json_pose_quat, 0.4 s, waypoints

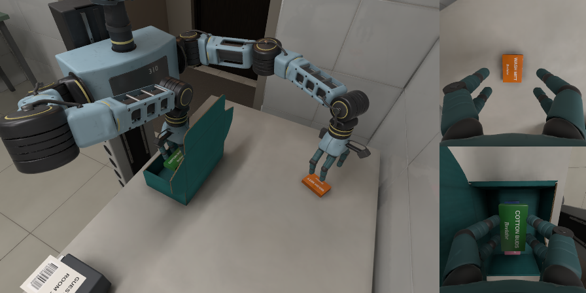R 297 -38 113, 2 -10 -99, -97 -23 0, 38, tips 18 -26 130, 19 28 131, -19 28 131, -19 -26 131. L 650 258 104, 10 -1 -99, -16 -99 0, 74, tips 19 45 131, 19 -45 131, -19 -45 131, -19 45 131. Base. Camera 714 -337 684, -45 53 -72, 74 67 4
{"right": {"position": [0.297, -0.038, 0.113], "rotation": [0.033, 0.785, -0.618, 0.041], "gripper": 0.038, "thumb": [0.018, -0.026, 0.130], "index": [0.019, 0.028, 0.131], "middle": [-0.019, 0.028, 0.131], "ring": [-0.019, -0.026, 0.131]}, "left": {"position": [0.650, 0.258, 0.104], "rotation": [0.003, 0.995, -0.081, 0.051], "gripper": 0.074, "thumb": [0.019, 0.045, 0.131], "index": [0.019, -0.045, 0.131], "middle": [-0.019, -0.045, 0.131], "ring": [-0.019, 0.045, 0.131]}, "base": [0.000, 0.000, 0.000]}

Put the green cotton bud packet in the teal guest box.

{"right": {"position": [0.297, -0.038, 0.050], "gripper": 0.023, "thumb": [0.018, -0.011, 0.126], "index": [0.019, 0.003, 0.122], "middle": [-0.019, 0.003, 0.123], "ring": [-0.019, -0.001, 0.122]}, "left": {"position": [0.650, 0.257, 0.104], "gripper": 0.075, "ring": [-0.019, 0.046, 0.131]}}
